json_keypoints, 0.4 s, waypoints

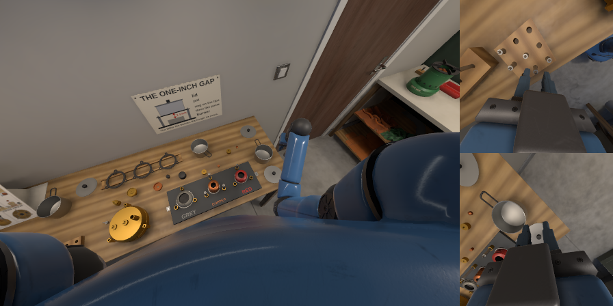R 444 -385 164, 16 -8 -98, -43 -90 0, 27. L 152 722 101, 16 -11 -98, -58 -82 0, 27. Base. Camera 94 -14 859, 48 -11 -87, -22 -98 0
{"right": {"points": [424.4, -376.1, 282.0, 453.7, -363.8, 163.9, 433.4, -406.4, 163.9]}, "left": {"points": [132.9, 735.3, 218.5, 138.2, 702.6, 100.9, 165.2, 740.6, 100.7]}, "base": [0.0, 0.0, 0.000]}

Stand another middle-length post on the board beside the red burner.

{"right": {"points": [424.9, -376.5, 281.6, 454.1, -364.2, 163.5, 433.9, -406.7, 163.5]}, "left": {"points": [134.8, 734.6, 183.5, 139.8, 702.4, 65.7, 166.8, 740.4, 65.7]}, "base": [0.0, -0.2, 0.000]}
